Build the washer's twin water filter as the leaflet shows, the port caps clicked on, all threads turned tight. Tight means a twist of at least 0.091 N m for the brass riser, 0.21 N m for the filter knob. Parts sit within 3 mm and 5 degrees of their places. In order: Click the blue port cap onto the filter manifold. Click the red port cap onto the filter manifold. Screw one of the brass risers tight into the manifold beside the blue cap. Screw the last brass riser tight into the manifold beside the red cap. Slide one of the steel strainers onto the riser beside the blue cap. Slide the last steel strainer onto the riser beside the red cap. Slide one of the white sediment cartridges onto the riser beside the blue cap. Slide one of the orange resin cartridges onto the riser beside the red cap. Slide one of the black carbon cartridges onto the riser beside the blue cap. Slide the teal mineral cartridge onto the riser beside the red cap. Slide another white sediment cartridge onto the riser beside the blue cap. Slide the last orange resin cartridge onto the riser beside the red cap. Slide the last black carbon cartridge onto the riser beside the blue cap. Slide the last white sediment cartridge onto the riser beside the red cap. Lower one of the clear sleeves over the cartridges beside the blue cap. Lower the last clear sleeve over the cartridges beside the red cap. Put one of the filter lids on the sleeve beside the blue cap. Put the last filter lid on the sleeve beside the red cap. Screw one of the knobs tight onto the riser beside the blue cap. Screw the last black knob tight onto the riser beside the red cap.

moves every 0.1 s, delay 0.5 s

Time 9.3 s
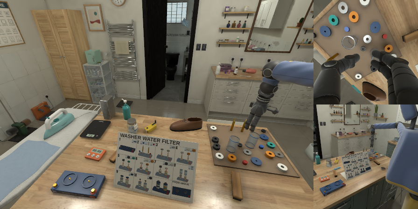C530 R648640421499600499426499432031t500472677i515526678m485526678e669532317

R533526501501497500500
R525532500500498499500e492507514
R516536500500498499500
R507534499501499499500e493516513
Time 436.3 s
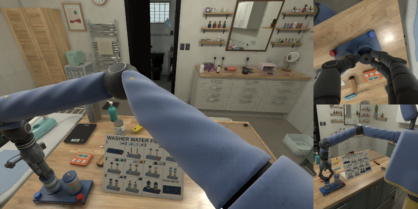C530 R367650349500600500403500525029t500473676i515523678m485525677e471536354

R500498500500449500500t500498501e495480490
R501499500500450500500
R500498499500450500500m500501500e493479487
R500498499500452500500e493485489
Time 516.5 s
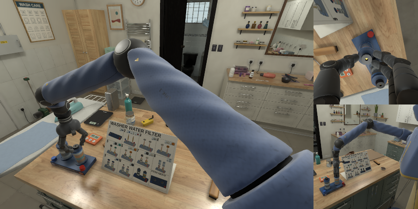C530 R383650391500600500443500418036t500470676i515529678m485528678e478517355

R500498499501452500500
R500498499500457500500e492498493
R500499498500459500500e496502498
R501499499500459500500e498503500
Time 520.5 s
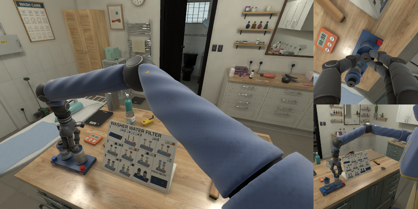C530 R382650391499600500492500400018t500476676i515519677m485515677e485538363

R503500498499549500500
R502500498500549499500
R501500498500548499500e496510499
R501500498500547500500i500480492e498504499
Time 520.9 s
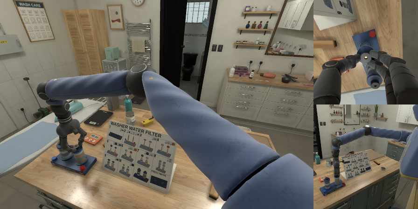C530 R383650391500600500425500433018t500476675i515519677m485515677e487544365

R500500498500547500500
R500500498500547500500
R499500498500546500500
R499500498500546500500
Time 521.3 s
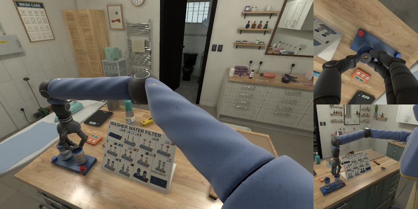C530 R383650391500600500400500502018t500476675i515519678m485515677e487550365

R498500498500542500500e495487497
R498500499500534500500e494477496
R498500499500522500500e494484496
hold
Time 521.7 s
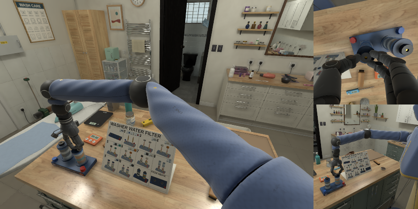C530 R383651391500600500426500567018t500476675i515519677m485514677e487553366

hold
hold
R499499500500499500500t500521491i500482493m500486494
R499499500500496500500t500510497i500492498m500494498e496493497
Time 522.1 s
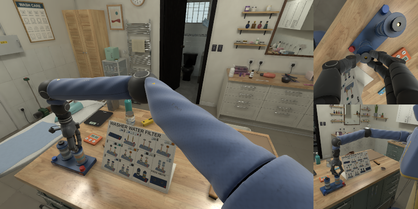C530 R383650390500600500473500596018t500476675i515519677m485514677e486545365

R499499499501486500500t500499500i500501500m500501500
R499499499501476500500t500498500i500502500m500502500
R499499499500464500500t500498500i500503500m500503500
R498499499500455500500t500497500i500503500m500505500
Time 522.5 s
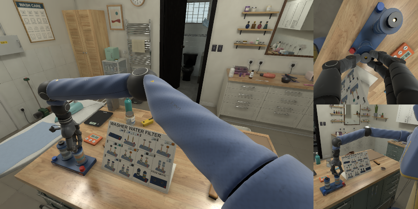C530 R383651390500600500477500597018t500476675i515519677m485514677e486545365

R499499498501451500500t500495500i500506500m500512500e492485494
R499499497501451500500i500507500
R499498498500451500500t500499501i500507501m500509501e491483492
R500498499500452500500i500503501
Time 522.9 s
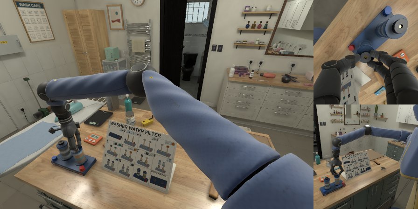C530 R383650391500600500445500583023t500473676i515522678m485516677e486540364

R500498500501452500500
R500499500501451500500i500499500
R499499499500451500500e489483489
R499498498500452500500
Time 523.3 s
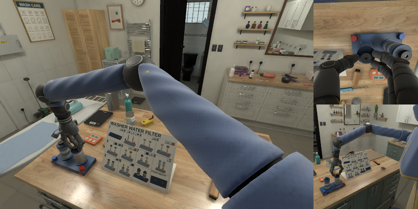C530 R383650390500600500403500524036t500469676i515528677m485527677e484532362

R500499498501452500500
R500499499501452500500i500498500
R500498499500451500500i500499500e488484487
R500498499500451500500
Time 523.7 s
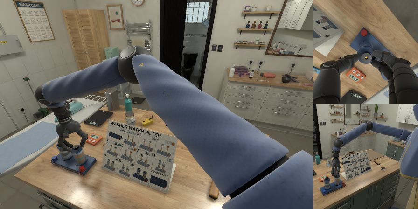C530 R382650391500600500413500451036t500470677i515530678m485528678e481523358

R500498499501452500500m500499500
R500499499501454500500t500505500i500499500m500496500
R500498499501461500500m500495500e493495493
R500498499500471500500t500506500m500499500e499503500
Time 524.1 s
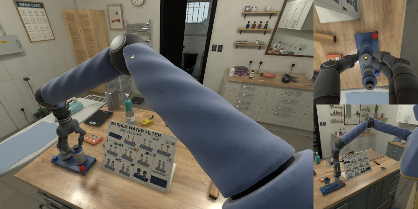C530 R382650390500600500469500405037t500470677i515529678m485530678e477515353

R501499500500484500500t500506500
Rt500503499i500496499m500495499
Rt500510496i500489497m500489497e502508504
Rt500518491i500482494m500481494
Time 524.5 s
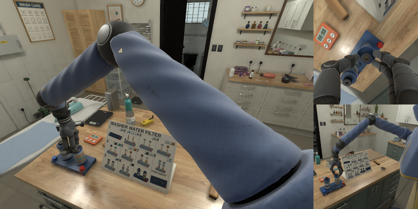C530 R382650390500600500536500407033t500473677i515529678m485529679e474509348

Rt500525489i500477493m500477492
hold
hold
Ri500478492
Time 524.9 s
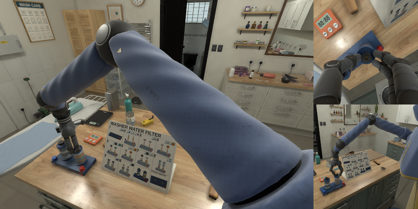C530 R382650390500600500549500413030t500476677i515530679m485529679e474510349

R500499500501505501500e504512508
R501499500501510501500e508519513
R501499500500514500500e510525515
R501499500500518500500e510529516
R502500500500521500500e509527514
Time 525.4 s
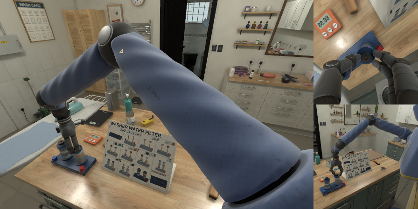C530 R382650390501600500549500413030t500476676i515529679m485529679e474510349

R503500500500521500500
R504499500500518499500
R505499500500514499500
R505499500500509500500
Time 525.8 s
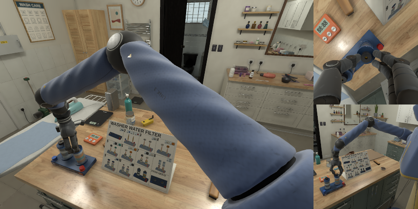C530 R382650390500600500532500405029t500476676i515529678m485527679e479518355

hold
R504499500501503499500
hold
hold
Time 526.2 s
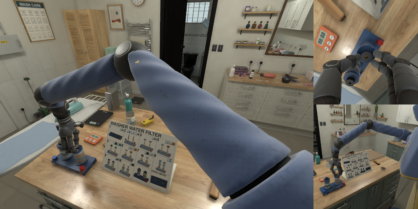C530 R382650390499600500508500400030t500476677i515530678m485527678e481523358

hold
R502499500i500478493
Rt500519492i500482495m500484495
Rt500506497i500491498m500493498
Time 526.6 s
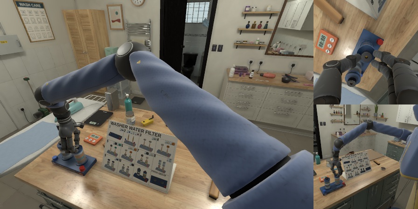C530 R382650390500600500507500400030t500476677i515530678m485527678e481523358

Rt500496500i500498500m500501500
Rt500494500i500499500m500502500
hold
Ri500498499
Rt500499500
R500499499500500500500
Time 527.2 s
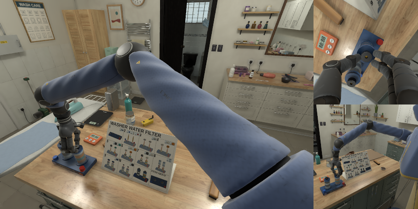C530 R382650390500600500506500400030t500475676i515529678m485526678e481523358

hold
Ri500497499
hold
hold
R500499499500498500500i500497499
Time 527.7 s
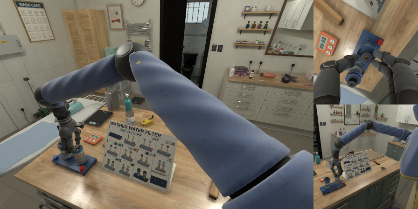C530 R382650391500600500506500400037t500470677i515530678m485528678e481523358

R501499499500495500500
R501498499500488500500i500497500e499503500
R502497499500481500500t500504500i500499500m500495500e501506502
R502497499501478500500t500505500i500501500m500494500
R502498499501479500500t500505500m500499500
R502498499500487500500t500505500m500499499
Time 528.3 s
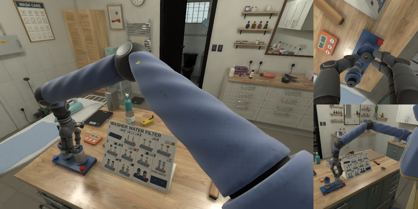C530 R382650391500600500509500400036t500470677i515529678m485528678e481523358

Rt500501500i500499500m500496499
Rt500506498i500494499m500491498
R500500498t500515494i500488497m500486496
R500500498t500523490i500482494m500481493
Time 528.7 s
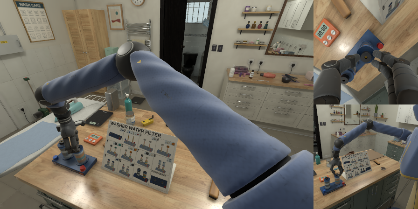C530 R383650390500600500539500408032t500474677i515529678m485528679e481522358

Rt500523490i500485495m500484494
Rt500524490i500485495m500483494
R501498497500501500500m500484494
R501498498500505500500
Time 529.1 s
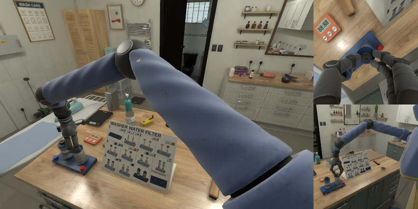C530 R383650391500600500542500409022t500477676i515524677m485520677e481522358

R501499498500510500500
R501499498500514500500
R501498498500518500500
R502498498500520500500
R502499498500520500500
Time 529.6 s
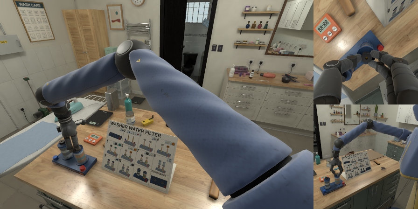C530 R383650391500600500540500408019t500478675i515522676m485518676e481522358

R501499497500516500500
R501499497500512500500
R502499497500508499500
hold
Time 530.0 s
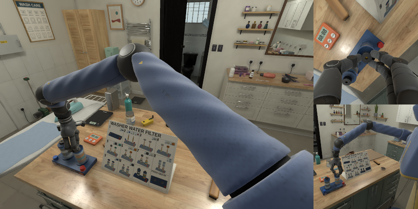C530 R383650391499600500513501401019t500478676i515522676m485518677e483525360

hold
R502499497499505500500
R502499497499510500500
R502499497500515500500
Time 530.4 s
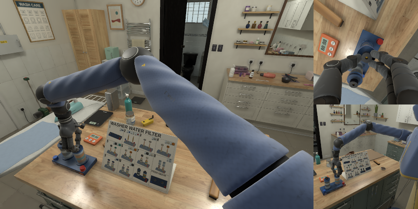C531 R383650391500600501499501400019t500478676i515522676m485518677e483527360

R502499497500519500500
R502499496500521500500
R503499496500520500500i500485495m500488495
R503499496499517500500
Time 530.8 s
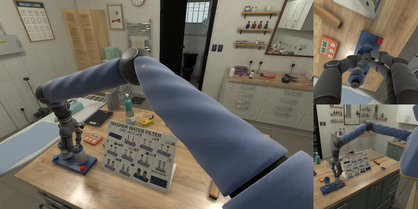C530 R383650391500600500492500400019t500478676i515522676m485518677e483528361

R502499496499513500500
hold
R502499495500503500500
hold
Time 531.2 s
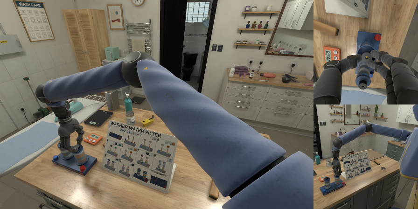C531 R383650391500600501466501406017t500479676i515522676m485515676e485531362

hold
Rt500518493i500488496m500492497
Rt500506498i500496499m500497499
Rt500499500i500501500m500501500
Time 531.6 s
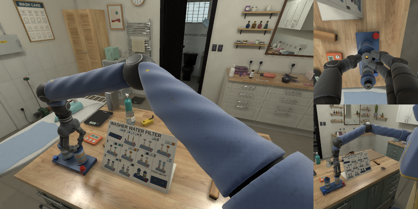C531 R383650391499600501456500410017t500479676i515522676m485515676e485533362

Rt500498500i500502500m500502500
Rt500498499i500504500m500504500
Rt500498499i500504500m500505500
Ri500502500
Rt500499500i500499500m500502500
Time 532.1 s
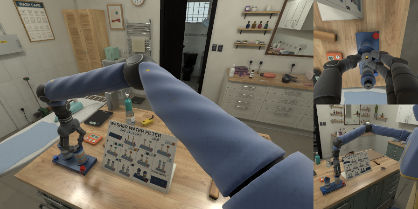C531 R383650391499600501456500410020t500477676i515522677m485516676e485533362

Rm500501500
R500499499500499499500i500499500
R500499499500496499500
R499498498500487500500m500499500
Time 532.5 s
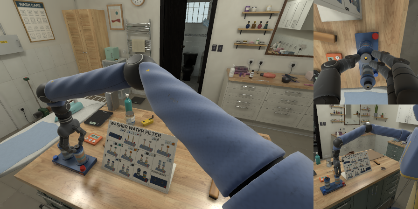C530 R383650391499600500455500411028t500473676i515526677m485521676e485533363

R500498498500477500500t500499500i500501500m500503500e497491496
R501498498500466500500m500503501
R500498497500459500500t500502501i500499502m500500502
R500498498501462500500t500503501
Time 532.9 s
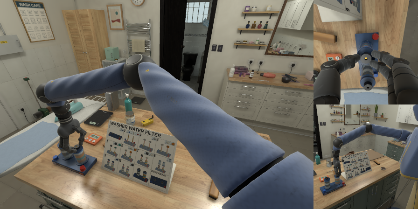C530 R383650391500600500457500410028t500473676i515525677m485522676e484533362

R501498498501471500500t500503501i500497501m500497501
R500498498500485500500t500499500i500495500m500495500
Ri500495500m500495500
R500500498i500495500m500495500
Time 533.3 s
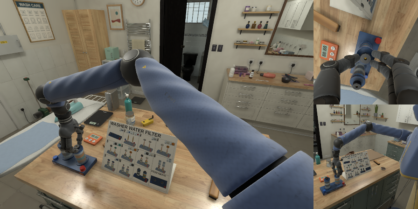C530 R383650390500600500504500400030t500472676i515526677m485524677e483527360

Ri500495500m500495500
R500500499i500495500m500500499
Ri500495500m500501500
Rt500505499i500497499m500495499
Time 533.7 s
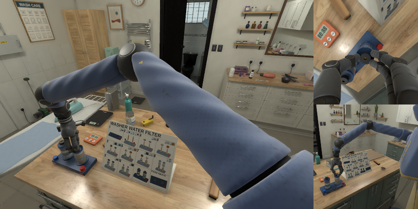C530 R383650390500600500531500405026t500472677i515521678m485519678e482524359

Rt500515495i500490496m500487496
R500500499500504501500t500524490i500483492m500481492
R500500499500509501500t500526489i500481491m500480491
R501499499500514500500i500481492
R501499499500517500500m500481492e497506500
R501499499500519500500
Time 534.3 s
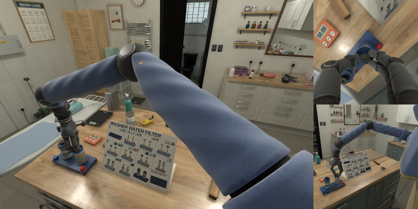C530 R383650390500600500531500405022t500472677i515517678m485517678e482524359

R500498499500519500500
R500498499500516500500
R500499499500512500500
R500499499500507500500
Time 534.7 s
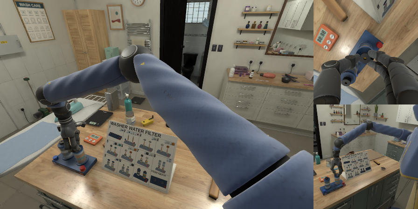C530 R384650390500600500515500401018t500474675i515514677m485515677e483526360

Ri500485494m500479492
hold
hold
Rt500512496i500492497m500489496
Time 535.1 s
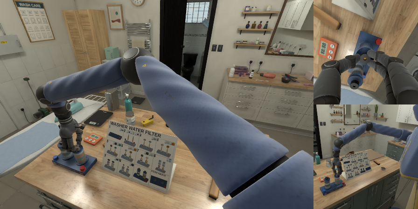C530 R384650390500600500490500400017t500475675i515513677m485516677e484528361

Rt500499500i500500499m500499500
Rt500498500i500501500m500501500
R500499499t500498500i500503500m500502500
Rt500497500i500503500m500503500
Rt500494500i500510500m500510500
Ri500514500m500512500
Rt500499500i500513500m500512500
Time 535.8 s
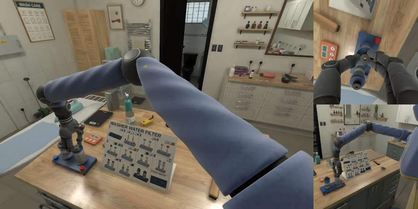C530 R384650390500600500487500401020t500473676i515514677m485517678e484528362

Rt500503501i500506501m500509500
Ri500501501m500503501
Rm500498500
Ri500499500m500496500
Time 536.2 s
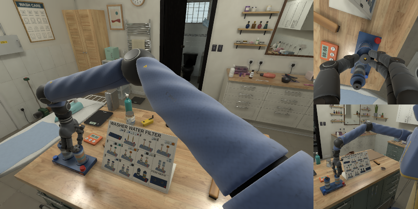C530 R384650390500600500487500401031t500468676i515521677m485523678e484528362

R500499499500499500500
R500499499500498500500
R500498499501493500500
R500498499501485500500
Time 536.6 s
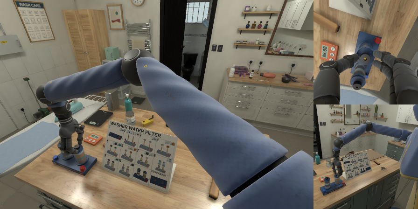C530 R384650390500600500486500401038t500470677i515529678m485532678e484528362

R499498500500481500500t500505500i500495500m500495500
R499498501500480500500
R499498500500484500500t500505500i500495500m500495500
R500499500500492500500t500501500i500498500m500499500
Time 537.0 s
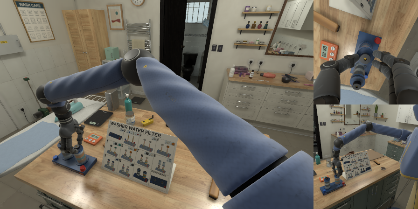C530 R384650390500600500489500401036t500470677i515529678m485529678e484528361

Rt500506498i500494498m500497499
R500500499t500505498i500494498m500498499
hold
Rt500505498i500493498
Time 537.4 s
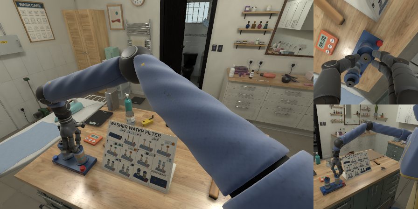C530 R383650391500600500517500401030t500474677i515528679m485525678e483525360

Ri500492498m500499500
Rt500506498m500498500
R500500499501502500500t500507498i500491498m500497499
R500500499501507500500
R500500499501512500500t500508497i500490497m500497499
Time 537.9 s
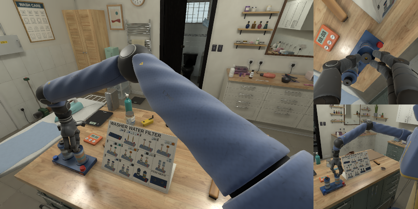C530 R383650391500600499521500402027t500476676i515528679m485522677e482525360

R500500499501516500500
R500500499500518500500t500510497i500488497m500495499
R500500498500519501500
R501499498500518501500t500511497i500494499m500493498
R501499498500515500500t500512496i500493498m500493498
